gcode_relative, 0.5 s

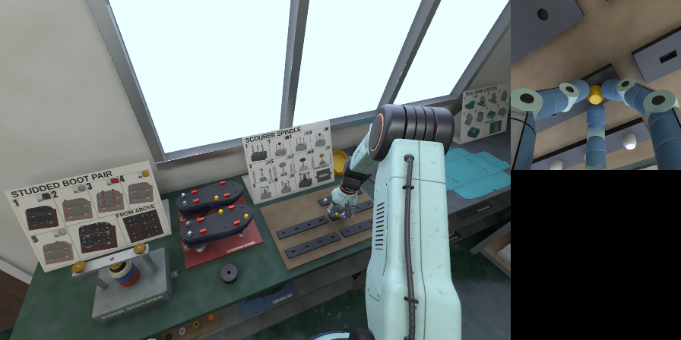R 424 -319 32, 0 0 -100, 87 49 0, 15, tips 0 -16 146, 13 7 147, -14 8 147. Base. Camera 47 181 767, 69 -26 -68, -35 -94 0

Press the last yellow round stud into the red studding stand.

G91 G1 X0.0 Y0.0 Z0.0 A0.0 B0.0 C0.0 S0.0
M100 (thumb) 0.0 7.6 -3.6
M100 (index) -10.7 -6.3 -6.3
M100 (middle) 9.9 -6.2 -5.8
